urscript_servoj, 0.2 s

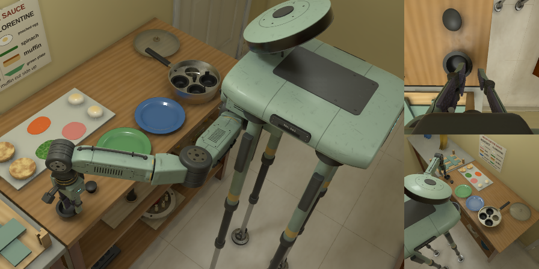R joints -105 103 85 68 -100 -99 126, 436 583 79, 0 0 -100, -100 0 0, 26. Torso joints 618. Base. Camera -202 970 1226, 33 -57 -75, -81 -58 9
servoj([-1.8327, 1.7972, 1.4856, 1.1805, -1.7538, -1.7346, 2.1975])
rq_move(200)
set_torso([0.618])
set_base([0.000, 0.000, 0.0000])

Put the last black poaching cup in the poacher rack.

servoj([-1.8347, 1.7790, 1.4930, 1.2037, -1.7340, -1.7166, 2.1903])
set_base([0.000, 0.000, -0.0002])
